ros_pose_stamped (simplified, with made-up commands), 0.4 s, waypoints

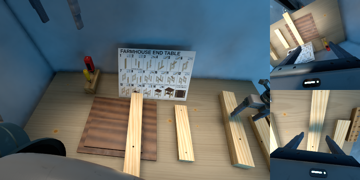R 620 -439 134, 0 0 -100, 11 -99 0, 100. L 469 399 590, 0 0 -100, 0 100 0, 128. Base. Head 19 53. Camera 126 24 802, 57 19 -80, 32 -95 0
right_pose: {position: {x: 0.6201, y: -0.4386, z: 0.1344}, orientation: {x: 0.998, y: 0.055, z: -0.001, w: 0.001}}
right_gripper: {position: 0.1001}
left_pose: {position: {x: 0.4688, y: 0.3988, z: 0.5897}, orientation: {x: -0.001, y: 1.000, z: -0.001, w: 0.000}}
left_gripper: {position: 0.1280}
base: {forward: 0.0000, left: 0.0000, turn_left: 0.000}
head: {pan: 0.328, tilt: 0.923}

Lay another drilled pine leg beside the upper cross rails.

right_pose: {position: {x: 0.6190, y: -0.4381, z: 0.0488}, orientation: {x: 0.998, y: 0.055, z: -0.001, w: 0.001}}
left_pose: {position: {x: 0.4689, y: 0.3987, z: 0.5897}, orientation: {x: -0.001, y: 1.000, z: -0.001, w: 0.000}}
base: {forward: 0.0001, left: 0.0001, turn_left: 0.000}
